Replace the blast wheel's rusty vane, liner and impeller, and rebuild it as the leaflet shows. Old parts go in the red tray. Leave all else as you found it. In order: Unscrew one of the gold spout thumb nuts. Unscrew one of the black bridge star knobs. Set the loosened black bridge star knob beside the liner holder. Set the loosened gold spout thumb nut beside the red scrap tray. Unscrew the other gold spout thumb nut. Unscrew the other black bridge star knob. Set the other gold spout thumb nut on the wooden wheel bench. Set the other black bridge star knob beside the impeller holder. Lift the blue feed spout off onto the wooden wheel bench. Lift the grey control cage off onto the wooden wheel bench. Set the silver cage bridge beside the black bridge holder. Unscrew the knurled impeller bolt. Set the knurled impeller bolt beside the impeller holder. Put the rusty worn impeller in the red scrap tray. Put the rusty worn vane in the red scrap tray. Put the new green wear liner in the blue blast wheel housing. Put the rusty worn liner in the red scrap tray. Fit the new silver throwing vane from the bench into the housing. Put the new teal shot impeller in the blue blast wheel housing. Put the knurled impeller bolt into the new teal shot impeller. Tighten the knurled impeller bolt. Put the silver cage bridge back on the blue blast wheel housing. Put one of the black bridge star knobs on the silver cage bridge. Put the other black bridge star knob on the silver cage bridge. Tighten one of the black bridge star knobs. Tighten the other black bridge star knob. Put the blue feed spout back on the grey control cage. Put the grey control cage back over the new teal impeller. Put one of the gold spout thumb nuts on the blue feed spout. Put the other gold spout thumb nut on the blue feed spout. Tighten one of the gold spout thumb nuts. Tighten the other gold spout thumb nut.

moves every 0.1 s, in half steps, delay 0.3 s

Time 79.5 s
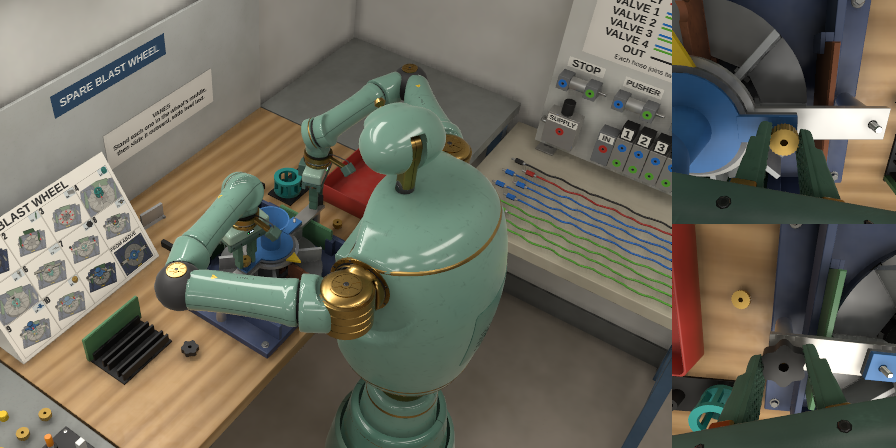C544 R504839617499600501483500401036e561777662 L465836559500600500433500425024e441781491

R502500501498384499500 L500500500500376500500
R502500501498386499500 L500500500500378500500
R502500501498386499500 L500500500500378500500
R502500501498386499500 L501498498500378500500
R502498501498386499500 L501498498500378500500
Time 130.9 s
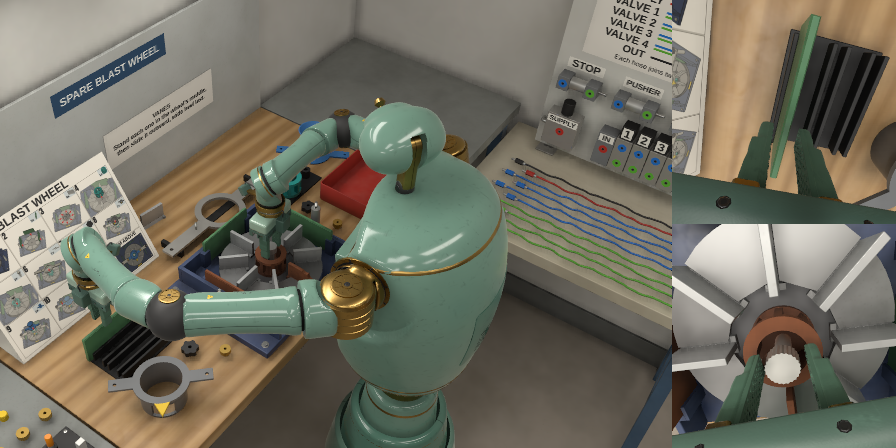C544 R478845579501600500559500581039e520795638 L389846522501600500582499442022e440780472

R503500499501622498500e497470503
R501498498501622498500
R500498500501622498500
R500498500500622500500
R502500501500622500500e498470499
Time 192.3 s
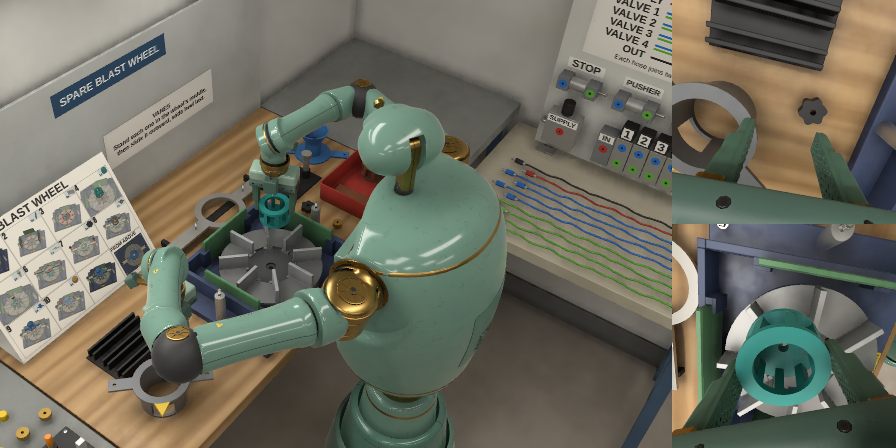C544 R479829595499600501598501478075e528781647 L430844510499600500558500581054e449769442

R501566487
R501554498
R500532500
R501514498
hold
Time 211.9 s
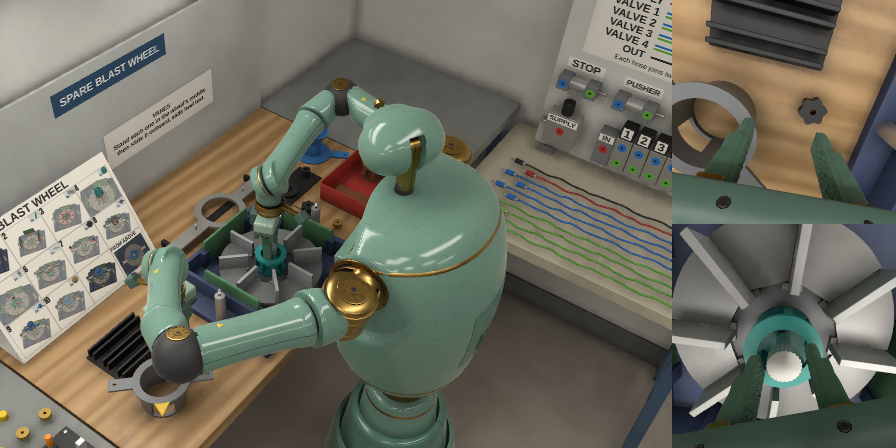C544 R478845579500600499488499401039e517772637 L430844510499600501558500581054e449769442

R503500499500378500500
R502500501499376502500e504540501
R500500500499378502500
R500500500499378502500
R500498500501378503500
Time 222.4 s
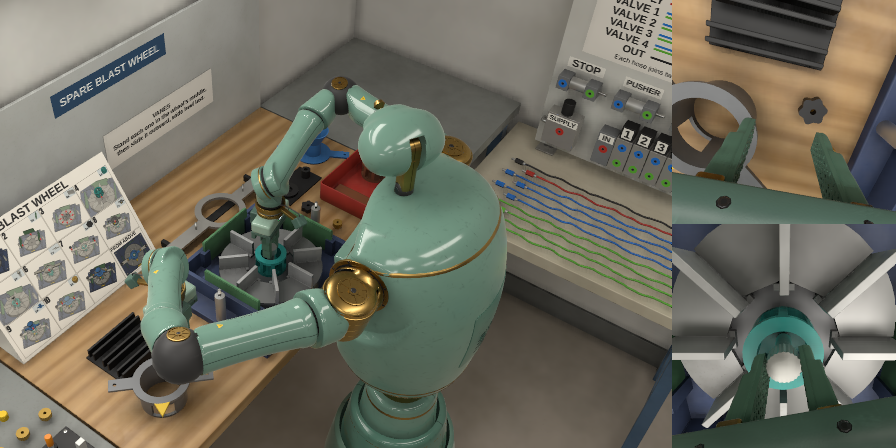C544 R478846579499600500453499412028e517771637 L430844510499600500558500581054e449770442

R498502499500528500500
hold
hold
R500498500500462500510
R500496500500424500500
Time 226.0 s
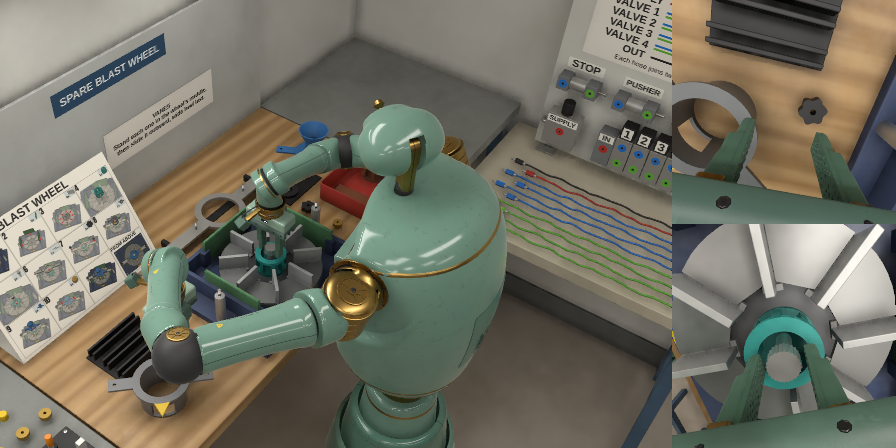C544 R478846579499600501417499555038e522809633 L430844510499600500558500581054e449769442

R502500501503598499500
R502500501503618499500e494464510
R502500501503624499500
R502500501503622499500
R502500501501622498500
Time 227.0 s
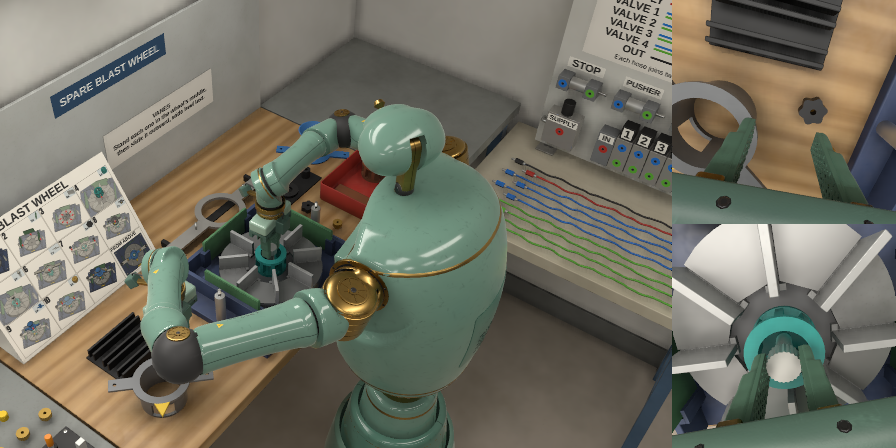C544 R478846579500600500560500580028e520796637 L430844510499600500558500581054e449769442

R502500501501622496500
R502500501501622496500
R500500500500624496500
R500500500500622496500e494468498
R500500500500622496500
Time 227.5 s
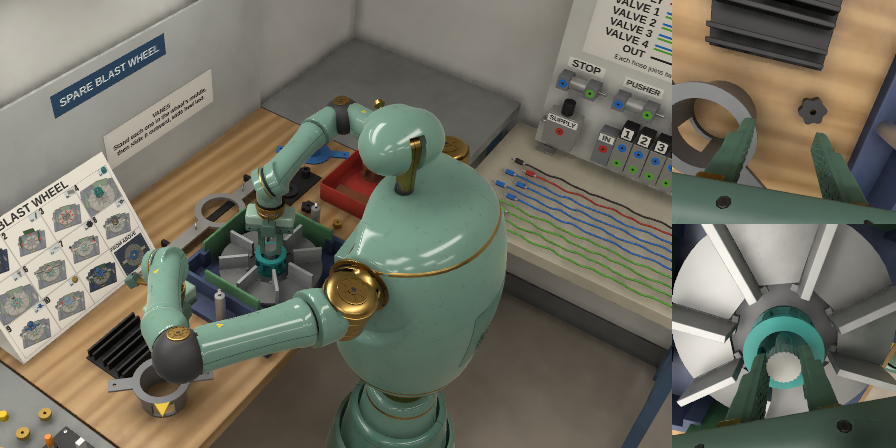C544 R478846579499600500598501481028e519786639 L430844510499600501558500581054e449769442

R500500500499622497500
R500500500499624497500
R500500500499624497500e495470492
R500500500499618497500
R500500500501596498500
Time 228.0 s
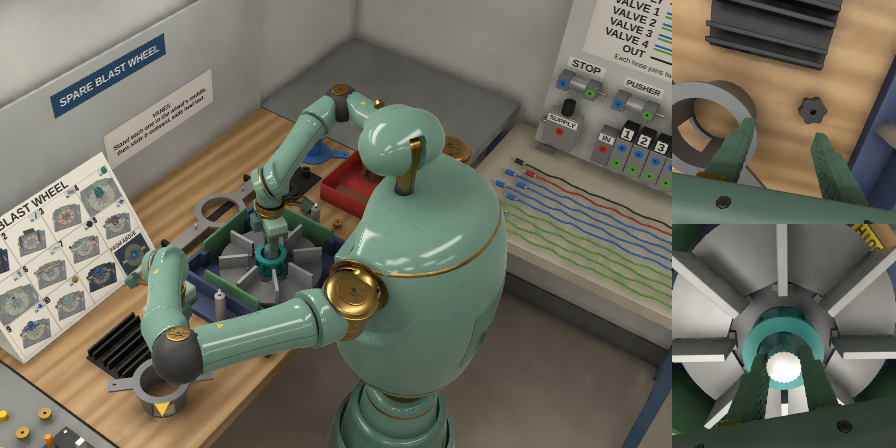C544 R478846579499600500527500404028e518777638 L430844510499600500558500581054e449769442

R500500500500570500500
R500498500500540500500
hold
hold
R501496498498506499510
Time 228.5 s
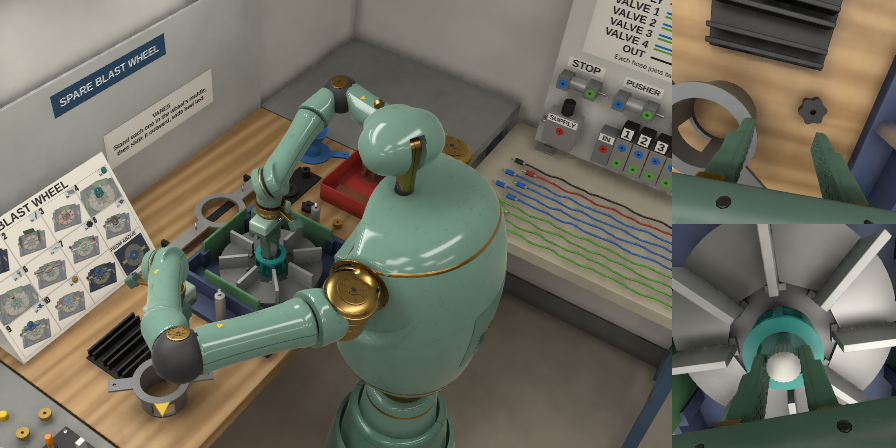C544 R478846579499600500447500415029e517769636 L430844510499600500558500581054e449769442

R501494498
R501482498
R500466500500504500500
R499448502500500500500
R499456508500490500531
R487474523500464500500
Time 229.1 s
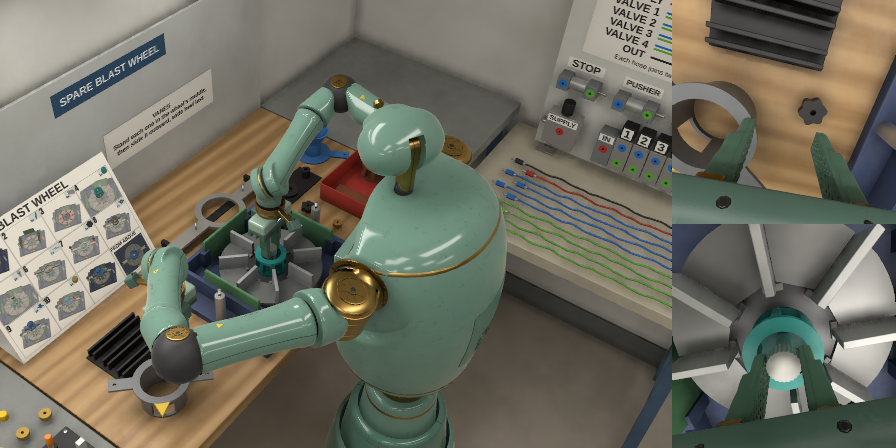C544 R478846579500600500445499417034e517769636 L430844510499600500558500581054e449769442

R475490538500438500500
R465500551500414500500
R460500560500398500500
R458500565500390500500
R458500565499390502500e511552515
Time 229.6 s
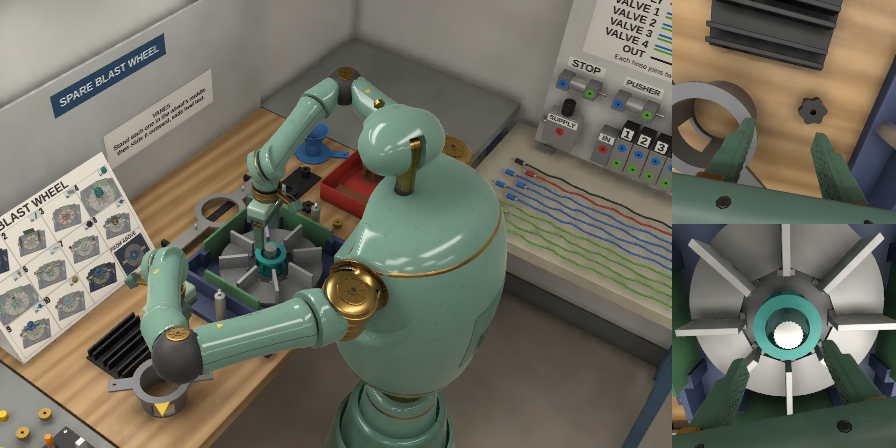C544 R475837583499600500466499406069e520766638 L430844510499600501558500581054e449769442

R458502565499390502500
R458502565501390503500
R456500565501390503500
R456502565501390503500
R456512565501390503500
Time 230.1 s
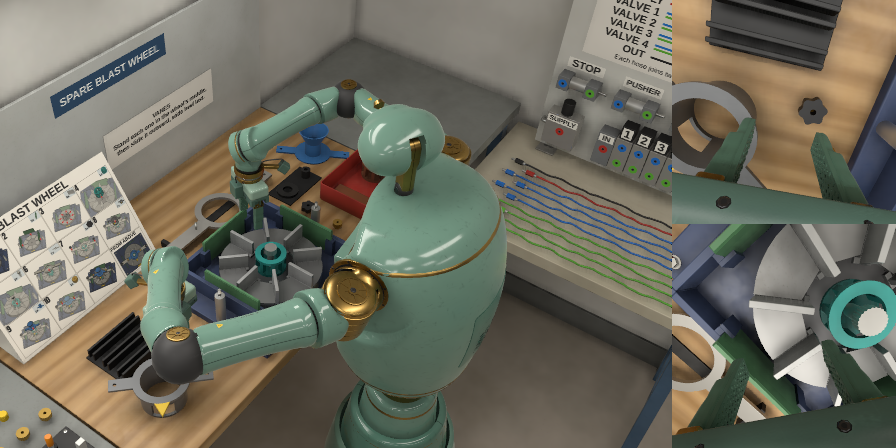C544 R464837600501600499558499419069e522778642 L430844510499600500558500581054e449770442

R457528563500390504500
R457558563500390504500
R456584565502392505500
R457588561502398505500
R463576552502408505500
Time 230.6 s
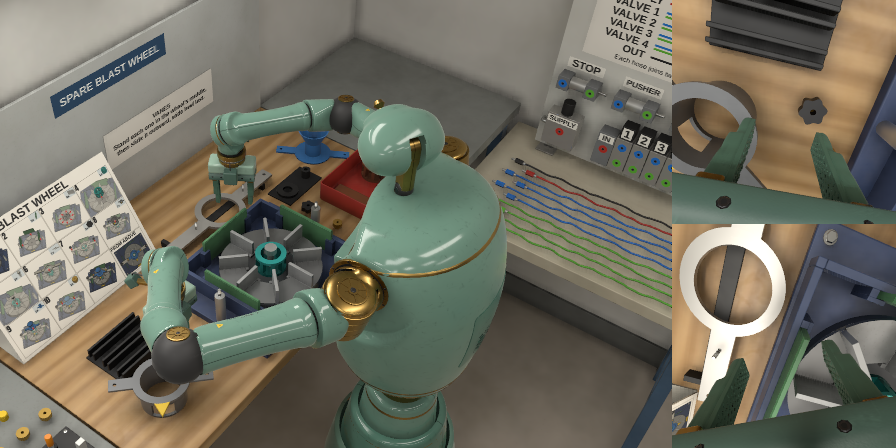C544 R452839617501600499600499505069e521788640 L430844510499600500558500581054e449769442

R476550536502436505500
R487524518503464503500
R493506508
R495500502501496503500
R498500499
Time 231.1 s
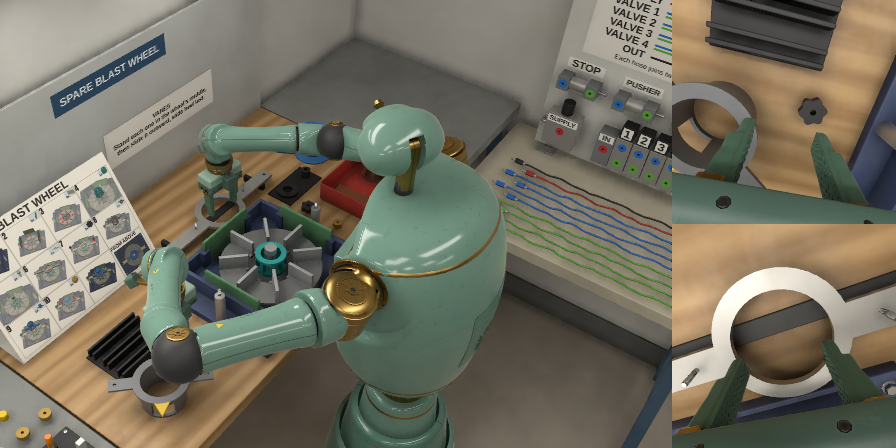C544 R443859631501600499563500577069e515800630 L430844510499600500558500581054e449769442

hold
R500500500502500501500
R500506500
R499514497502500501500
R499522497502500501500
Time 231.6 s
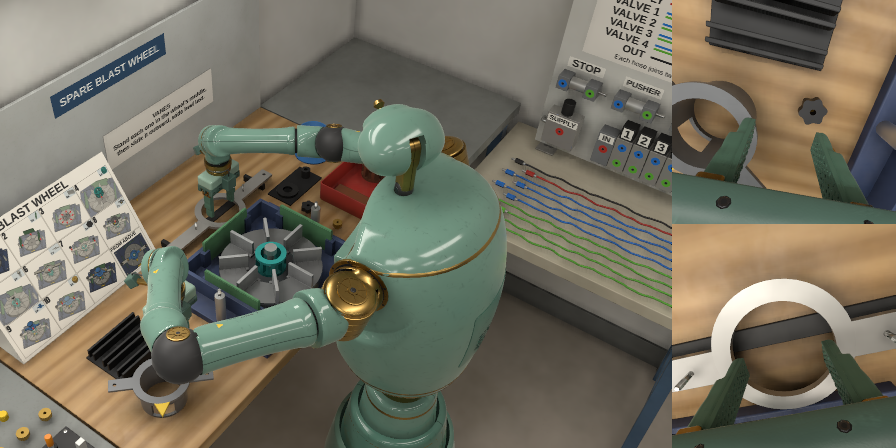C544 R442860632500600500558500581069e515801629 L430844510499600500558500581054e449769442

R500524500
R502520501
R500512500499500502513
hold
hold
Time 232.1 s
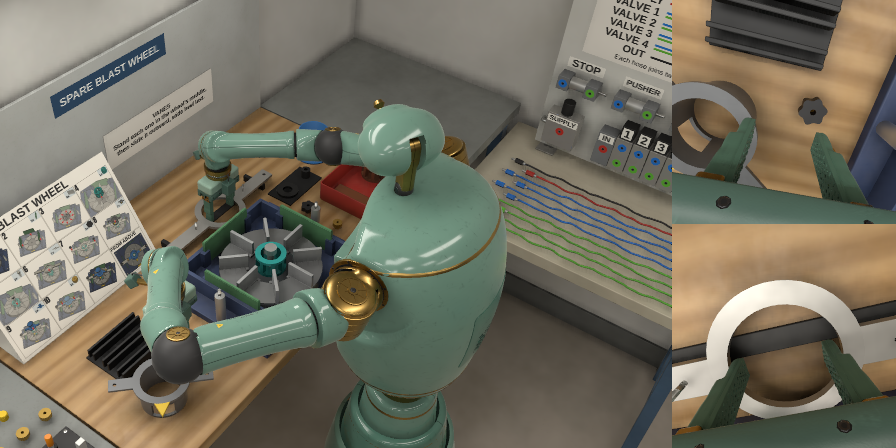C544 R442864632499600501558499582069e514802627 L430844510499600500558500581054e449769442

hold
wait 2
R501490498500500500511
R501474498
R500440500
R501408498
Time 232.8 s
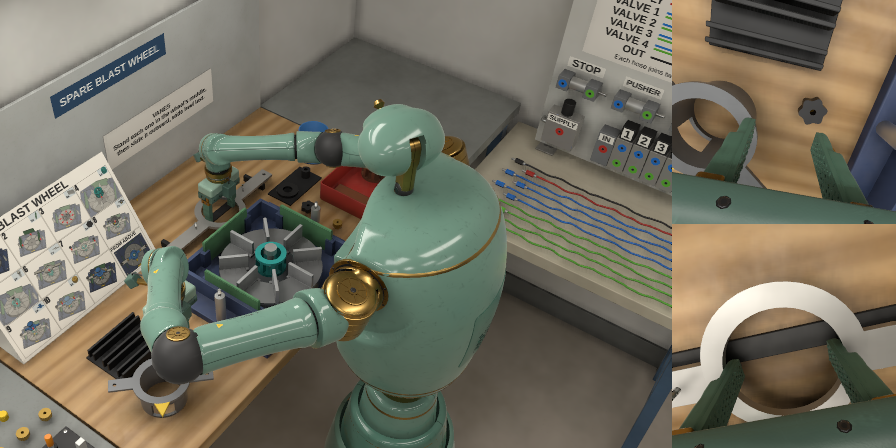C544 R442866632499600501558500582079e514803627 L430844510499600500558500581054e449769442

R508392490e506452528
R516392474e511452532
R535400449e519456539
R550414425e525464540
R563440408500498500500
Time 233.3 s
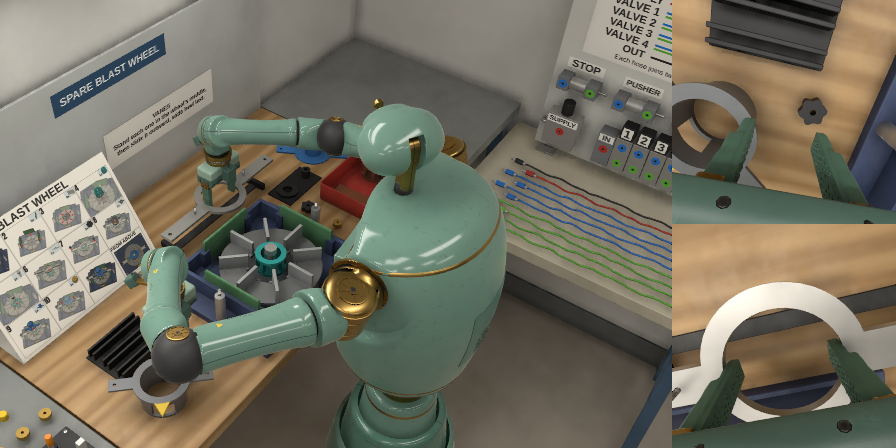C544 R443849631499600501558500581079e516797632 L430844510499600500558500581054e449769442

R566466399
R569484398
R569492398
R569494398
R568492400499498497500
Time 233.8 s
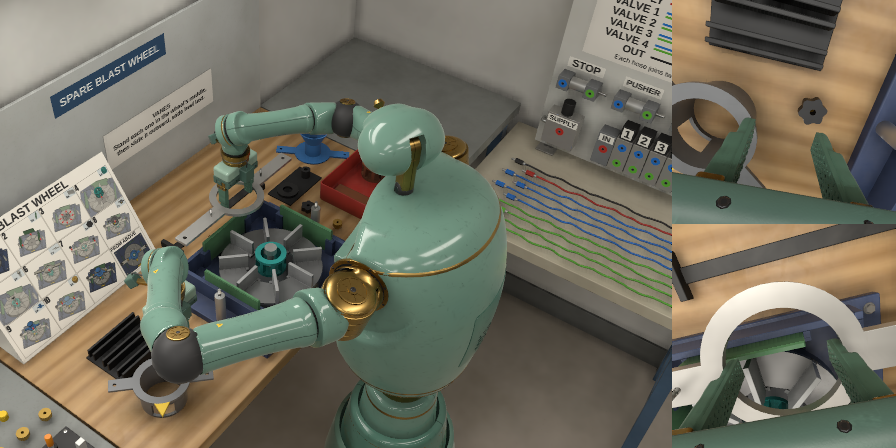C544 R457835610498600502559499581079e522790640 L430844510499600500558500581054e449769442

R564498405
R556506414
R539510442
R523506468
R509500486
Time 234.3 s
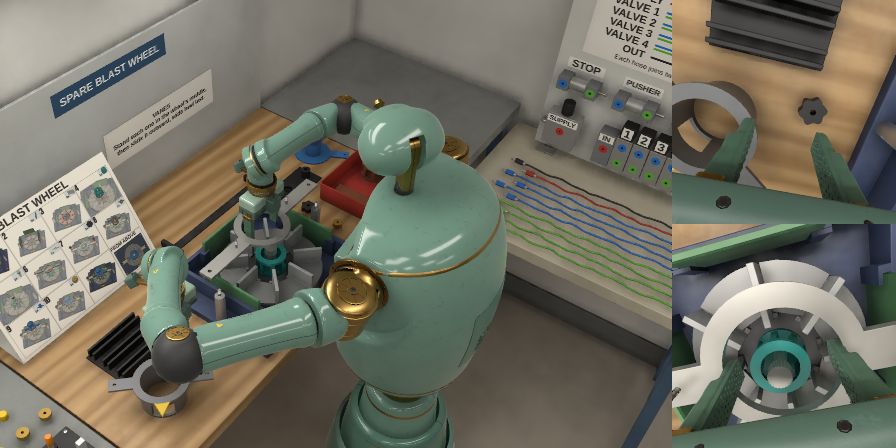C544 R474836585499600502559499581079e520787640 L430844510499600500558500581054e449769442

hold
hold
hold
hold
hold
hold
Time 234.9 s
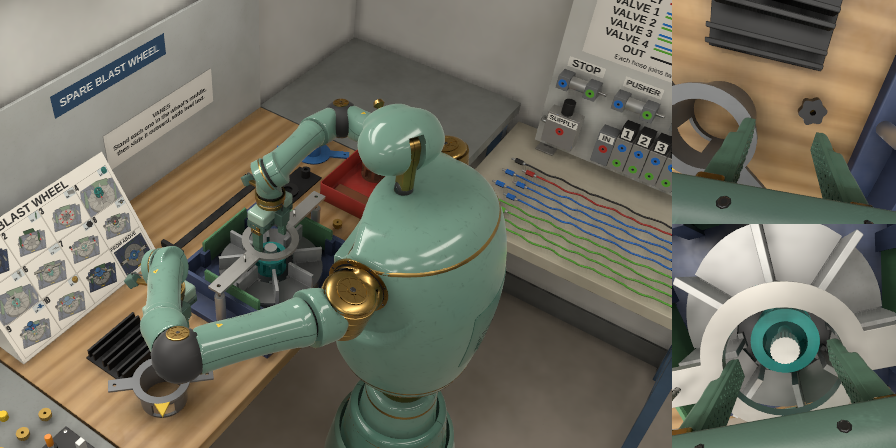C544 R478838579499600501558499582079e519788638 L430844510499600500558500581054e449769442

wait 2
R502500501
R502510501497500501500
R502524501e508532501
R502532501
R502528501
R502512501
R503502499
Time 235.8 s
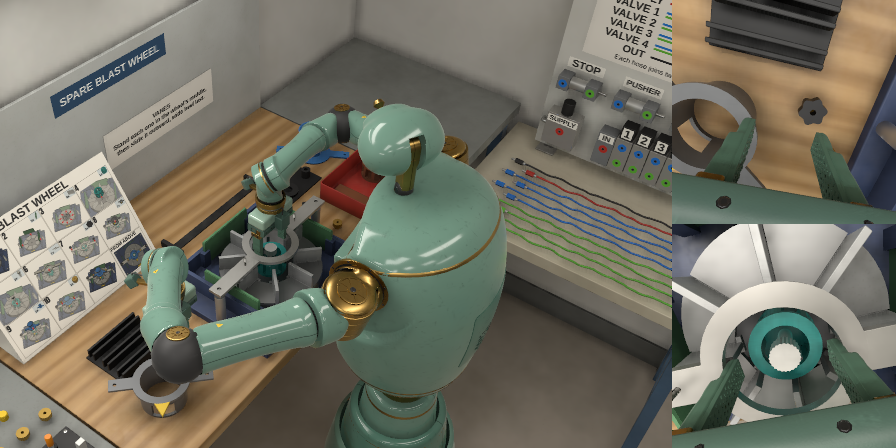C544 R478843579499600500558501582079e520792638 L430844510499600500558500581054e449769442

hold
hold
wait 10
R503500499499500497490 L507506509500506500500
R503496499 L514516518500514500500
R503484499 L524540533498524499500
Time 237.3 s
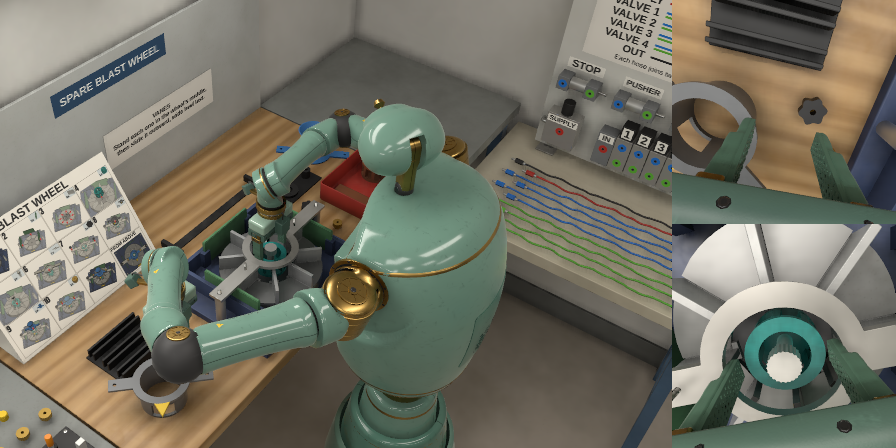C544 R478846579498600500558501582079e520795638 L430844510499600500558500581054e449769442

R500468500 L531560542498530499500
R501440503 L524566533498524499500
R503418508500502500485 L513556518500512500500
R513426528500514500500 L505536504
R522450555500528500500 L502518501
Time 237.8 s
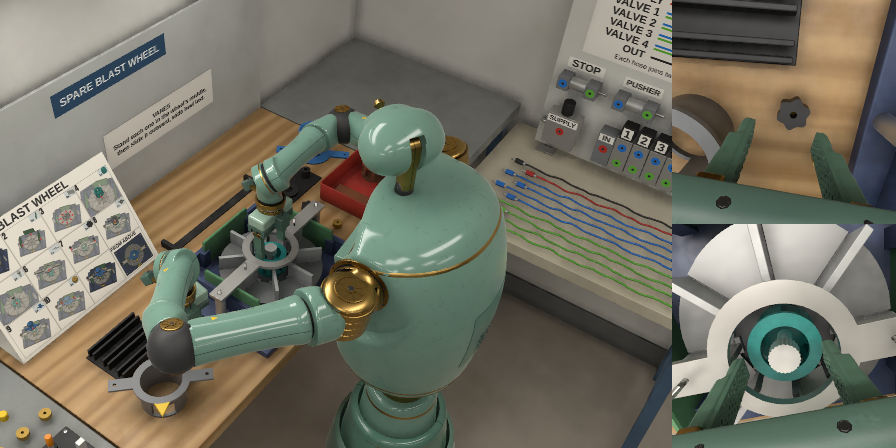C544 R478841579499600500558501582069e520793638 L435854517500600499572501570054e445773449

R533476588500542500500 L502506501
R541494610501554498500
R544508620501558498500e599502561
R543520622501558498500
R543552622501558498500
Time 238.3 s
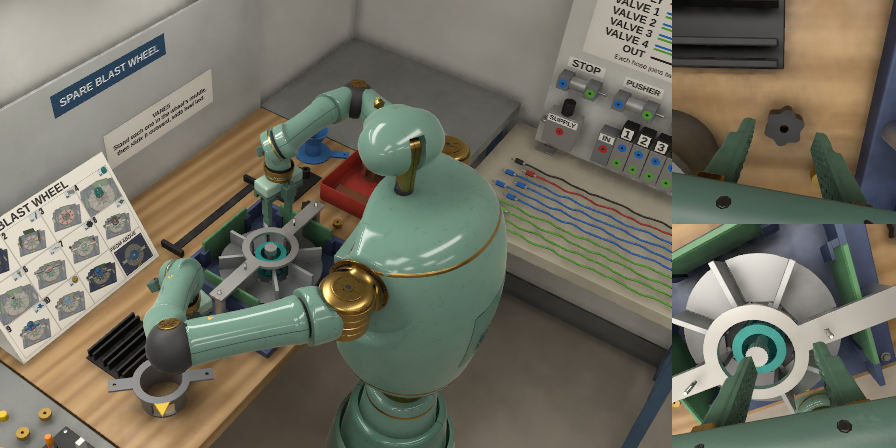C544 R483828593498600500575501566054e527780647 L436861519500600499574501568054e444777452

R545582622500560500500 L500500500
R544600620500558500500
R543602613500554500500
R532592585503542499500
R522578555503528499500
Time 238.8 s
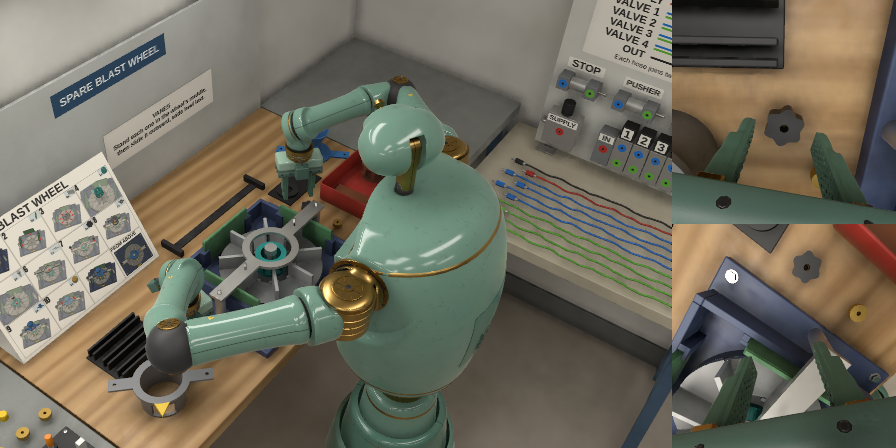C544 R494840625499600500598501518054e555785660 L436861519500600499574501568054e444777452

R510552525502512501500
R503526508
R500508500
hold
hold
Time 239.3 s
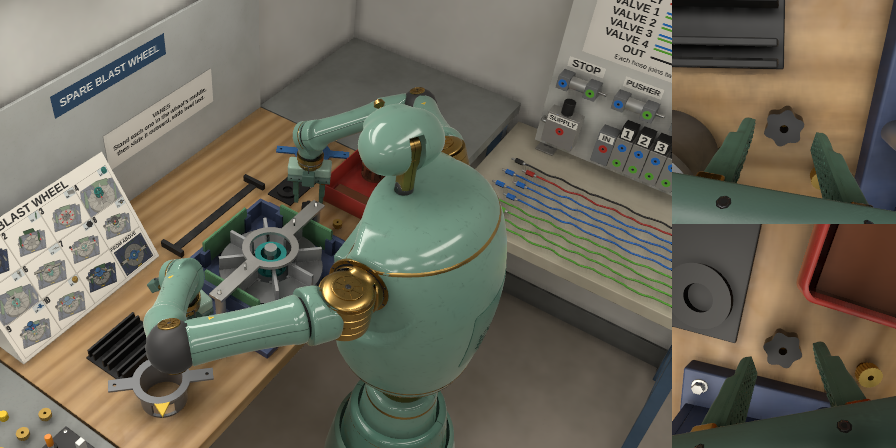C544 R500860641500600500600500491054e569793661 L436861519500600499574501568054e444777452

hold
R498510499500502500500 L500508500501502498500
R497520501 L498518499501504498500
R500524500 L498524499
R500522500 L500522500
R500518500499500502500 L502518501
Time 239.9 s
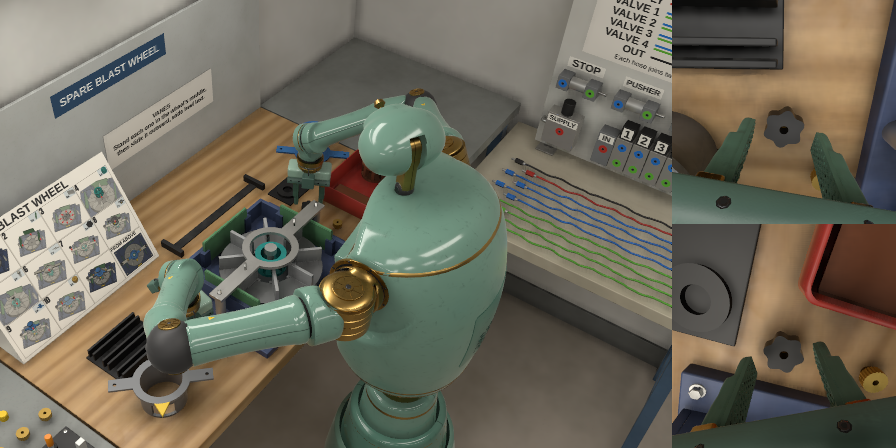C544 R500862641500600501600500490054e569794661 L436862519501600500574500567054e444777452

R501512498 L500512500
hold
hold
hold
R500498500500500500460 L500498500500500500460
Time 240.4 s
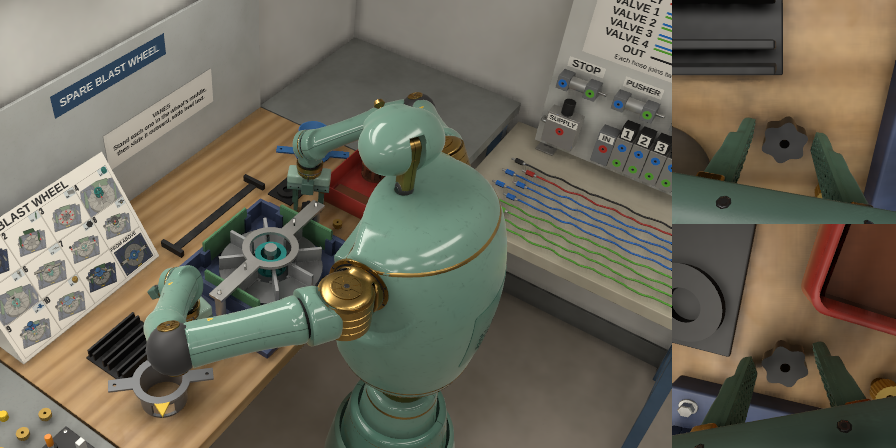C544 R500867641499600500600501490054e568796660 L436867519501600500575500566054e443780453

R500500500500500500460 L500500500500500500460
R500500500500500500460 L502500501500500500464
R500500500500500500490
R500500500500500500490
R500500500500500500490
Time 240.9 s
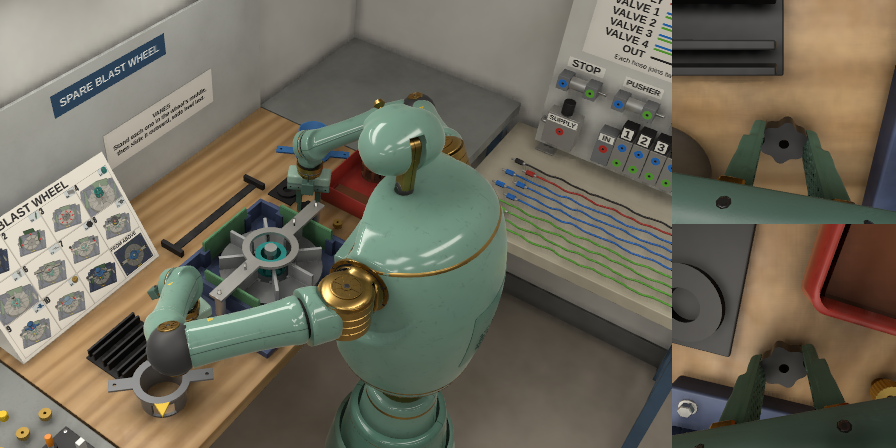C544 R500867642499600500600501490035e568796660 L436867519501600500575500566034e443780453

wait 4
R503484499 L501488498
R501466498500496500500 L500472500
R503434493500480500500 L503444503500494500500
R504408484500458500500 L508420512500482500500
R506394472500428500500 L524404533500458500500
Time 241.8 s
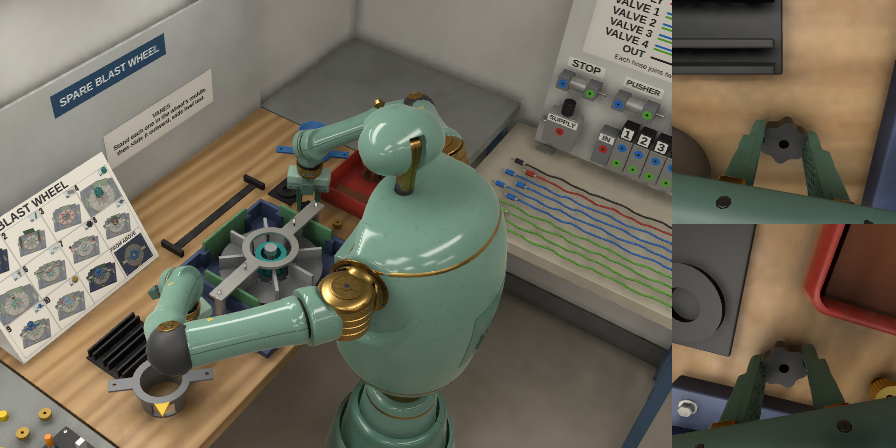C544 R500866641499600500600501490035e569796661 L436866519501600500575500566034e444780453

R507394464501402498500 L539400554500432500500e494428545
R509412460501388498500 L549402568498412499500
R509434459501384498500 L553410574498402499500
R510462457500382500500 L552442567501410498500
R510484457500382500500 L541476554501426498500
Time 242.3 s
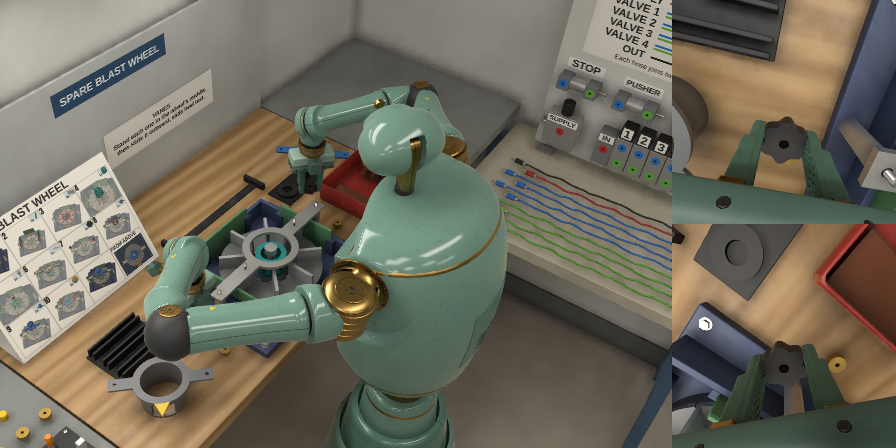C544 R501843636499600500592501538035e569788662 L440846525500600500553500585034e443768456

R509498459500386500500 L524500533501454498500
R508500458500386500500 L511508515500478500500
R508500458500390500500
R508498462500400500500
R506500474500430500500
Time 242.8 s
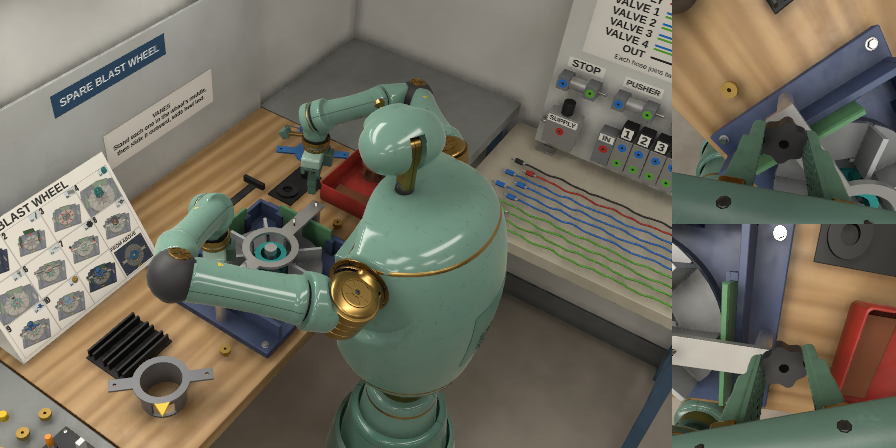C544 R503834625499600501512500599035e565788662 L451834540500600499485501599034e444753472

R503504486500462500500
R502504494500484500500
hold
hold
R500498500
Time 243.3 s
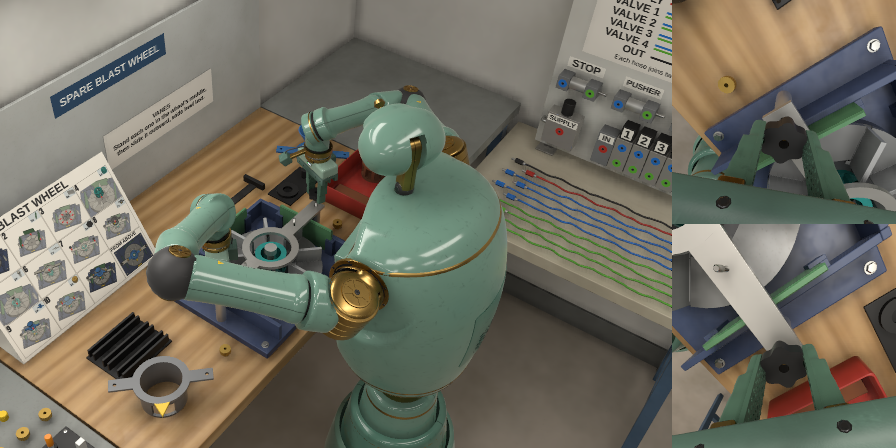C544 R504835618499600501442499581035e562792660 L452835541500600500482500598034e443754473

R500500500 L500500500
R500504500 L501506498
R503510499 L500514496502500501500
R503514499 L499516497
R502514501 L501514498
R500512500 L501512498
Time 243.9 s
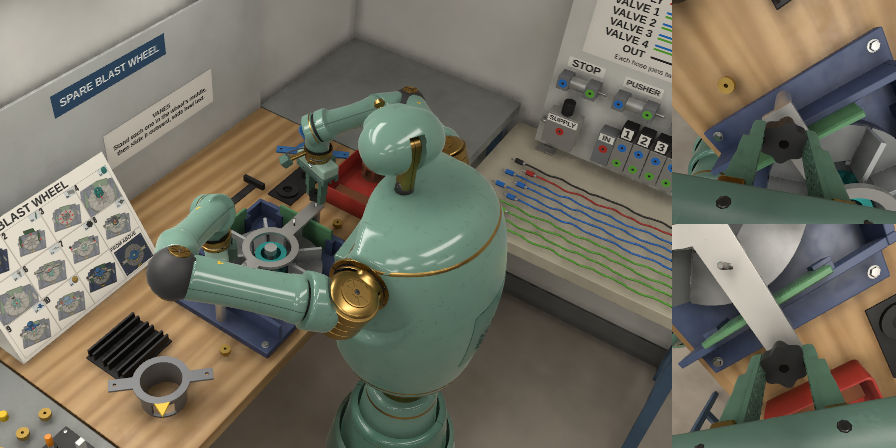C544 R504836617500600501440499580035e562792660 L451836540500600500482500598034e443754473

R500508500 L501510498
hold
R500502500 L501504498
hold
hold
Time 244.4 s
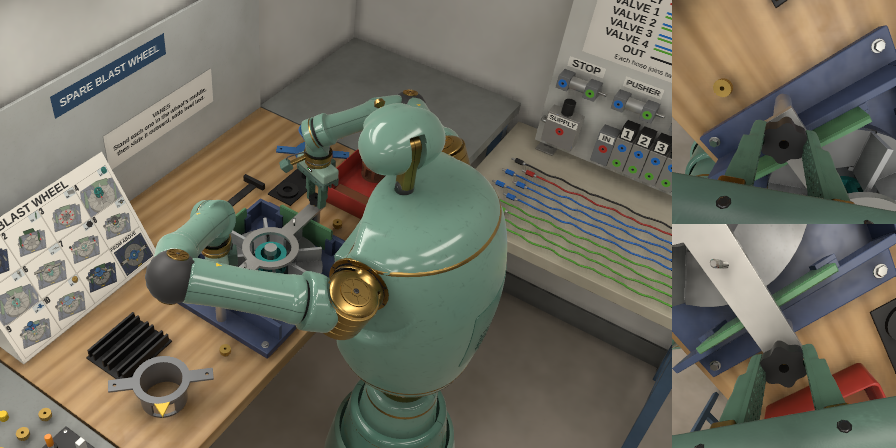C544 R505839617500600500440500580035e562794660 L451839540500600501483499598034e443756473

R500500500502548501500 L501502498500548500500
R500498500502598501500 L501500498499598502500
R500498500502620501500 L501500498499620502500
R500498500502620501500 L501500498500620500500
R500498500502620501500 L501500498500620500500
R500498500502620501500 L501500498499622502500
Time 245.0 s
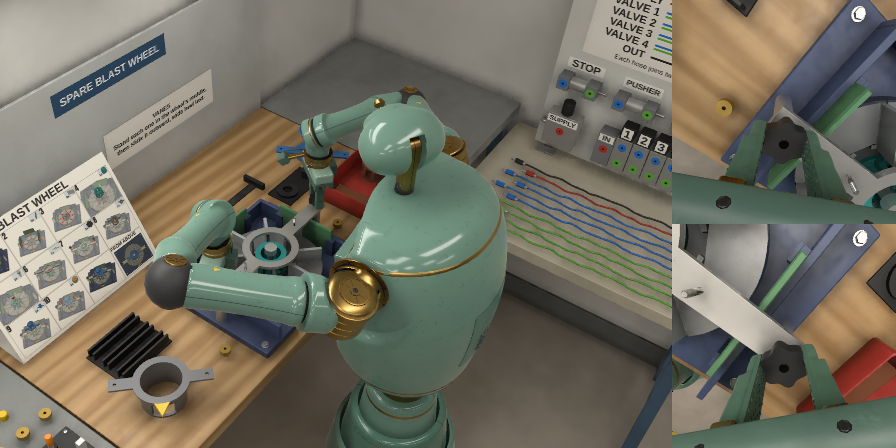C544 R505839617500600501481499598035e562792660 L451839541500600500527500596034e442759472

R500498500501620498500 L501500498502622501500
R500498500501620498500 L501500496502620501500
R501498498500620500500 L500500496502620501500
R501498498500620500500 L499500497502620501500
R501498498501620498500 L499500497502620501500
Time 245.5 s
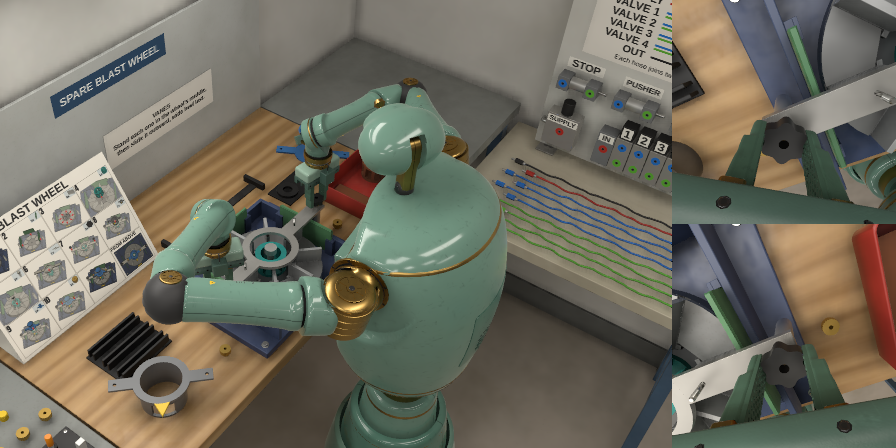C544 R505839618500600500578500562034e562786661 L452839541500600500598500521034e441767470

R501498498500620500500 L499500497502620501500
R499498497500620500500 L499500497502620501500
R499498497498618499500 L499500497502620501500
R499498497498620499500 L499500497502620501500
R498498499498620499500 L499500497502618501500
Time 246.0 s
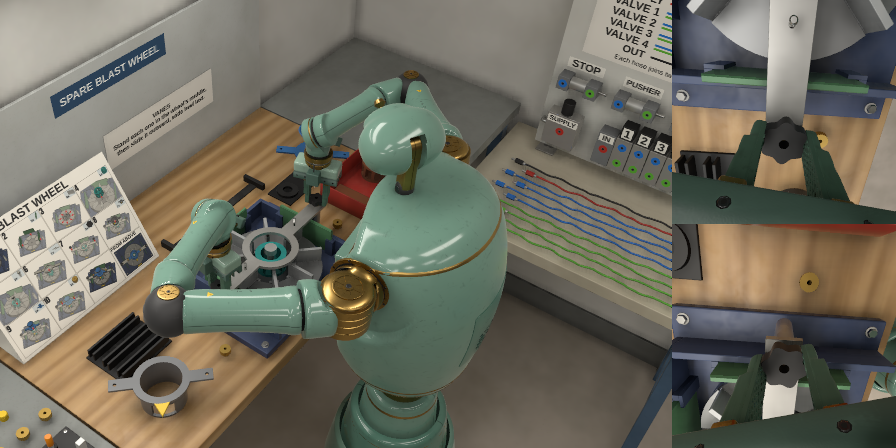C544 R505839618500600500591501459034e562781662 L452839541500600500564500423034e440774469

R498498499498620499500 L499500497500618500500
R498498499498618499500 L499500497501620498500
R496498499498620499500 L498500499501620498500
R496496499498620499500 L498500499500620500500
R496496499497620501500 L500500500501620498500
